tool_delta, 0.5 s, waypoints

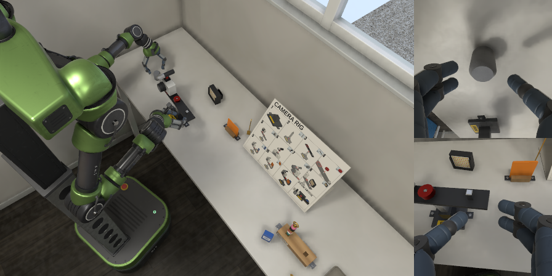R -126 1124 805, 55 64 54, 70 1 -72, 38, tips 0 -28 145, 12 27 147, -12 27 147. L -282 1256 1230, 9 96 -25, 94 0 35, 61, tips 0 40 145, 12 -39 146, -12 -39 146. Base. Camera 2124, 0 85 53, 100 0 0

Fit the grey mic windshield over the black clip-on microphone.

R499500499500500500499t500500500i500500500m500500500 L502500533499501500489t500495500i500505500m500505500 B500500500
